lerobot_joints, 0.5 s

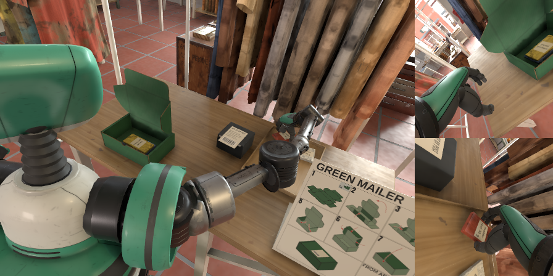R joints 105 57 -107 35 132 -50 -71, 657 -588 57, 17 -22 -96, 87 50 3, 53, tips 14 12 124, 24 79 126, 7 80 125, -10 43 56, -22 42 51. L joints 78 76 -57 107 91 -56 -5, 563 283 139, 11 -7 -99, -83 55 -13, 59, tips 14 -9 124, 24 -84 125, 6 -84 125, -9 -40 66, -22 -39 60. Torso joints 173. Base. Camera -175 -291 714, 75 3 -66, 11 -99 7
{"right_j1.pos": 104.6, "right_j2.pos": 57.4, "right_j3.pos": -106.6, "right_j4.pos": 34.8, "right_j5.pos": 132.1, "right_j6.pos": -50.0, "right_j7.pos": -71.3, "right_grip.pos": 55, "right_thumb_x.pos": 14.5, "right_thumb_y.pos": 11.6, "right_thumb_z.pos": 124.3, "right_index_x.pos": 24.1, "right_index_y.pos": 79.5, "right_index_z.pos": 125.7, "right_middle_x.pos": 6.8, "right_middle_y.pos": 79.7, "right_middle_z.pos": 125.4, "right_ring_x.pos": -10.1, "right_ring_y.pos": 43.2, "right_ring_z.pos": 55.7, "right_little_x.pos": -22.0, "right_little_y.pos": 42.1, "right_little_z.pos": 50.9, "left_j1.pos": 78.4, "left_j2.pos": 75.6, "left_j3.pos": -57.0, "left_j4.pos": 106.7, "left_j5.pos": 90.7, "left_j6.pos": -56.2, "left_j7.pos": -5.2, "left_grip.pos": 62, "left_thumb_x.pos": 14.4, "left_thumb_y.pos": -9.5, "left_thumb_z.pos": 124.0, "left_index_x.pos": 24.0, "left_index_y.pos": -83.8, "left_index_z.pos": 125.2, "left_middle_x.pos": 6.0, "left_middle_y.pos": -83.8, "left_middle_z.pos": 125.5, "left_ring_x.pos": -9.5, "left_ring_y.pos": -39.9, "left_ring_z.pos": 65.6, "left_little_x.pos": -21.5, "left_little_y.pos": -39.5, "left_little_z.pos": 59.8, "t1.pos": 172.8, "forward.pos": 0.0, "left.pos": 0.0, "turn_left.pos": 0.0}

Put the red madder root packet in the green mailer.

{"right_j1.pos": 117.7, "right_j2.pos": 66.8, "right_j3.pos": -111.5, "right_j4.pos": 56.4, "right_j5.pos": 116.9, "right_j6.pos": -48.8, "right_j7.pos": -52.1, "right_grip.pos": 40, "right_thumb_x.pos": 15.2, "right_thumb_y.pos": 25.6, "right_thumb_z.pos": 123.1, "right_index_x.pos": 23.6, "right_index_y.pos": 72.6, "right_index_z.pos": 125.1, "right_middle_x.pos": 6.5, "right_middle_y.pos": 72.4, "right_middle_z.pos": 124.1, "right_ring_x.pos": -10.2, "right_ring_y.pos": 43.5, "right_ring_z.pos": 55.5, "right_little_x.pos": -21.6, "right_little_y.pos": 42.1, "right_little_z.pos": 50.8, "left_j1.pos": 78.4, "left_j2.pos": 75.6, "left_j3.pos": -57.0, "left_j4.pos": 106.7, "left_j5.pos": 90.7, "left_j6.pos": -56.2, "left_j7.pos": -5.3, "left_grip.pos": 62, "left_thumb_x.pos": 14.4, "left_thumb_y.pos": -9.3, "left_thumb_z.pos": 124.0, "left_index_x.pos": 23.9, "left_index_y.pos": -83.1, "left_index_z.pos": 125.3, "left_middle_x.pos": 6.0, "left_middle_y.pos": -83.8, "left_middle_z.pos": 125.5, "left_ring_x.pos": -9.5, "left_ring_y.pos": -39.9, "left_ring_z.pos": 65.5, "left_little_x.pos": -21.4, "left_little_y.pos": -39.5, "left_little_z.pos": 59.8, "t1.pos": 173.0, "forward.pos": 0.0, "left.pos": 0.0, "turn_left.pos": 0.0}
